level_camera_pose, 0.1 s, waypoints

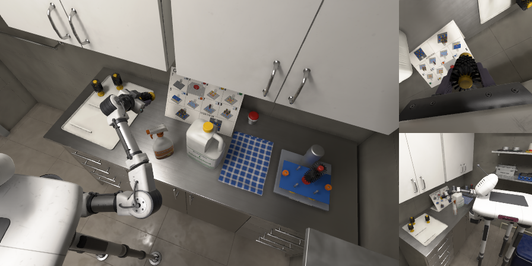R -232 796 678, 30 63 71, -82 -21 53, 51. Base. Camera 1124, 2 85 53, 100 -3 0
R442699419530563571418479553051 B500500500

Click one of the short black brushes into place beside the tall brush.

R442699420530563571418479553040 B518446485
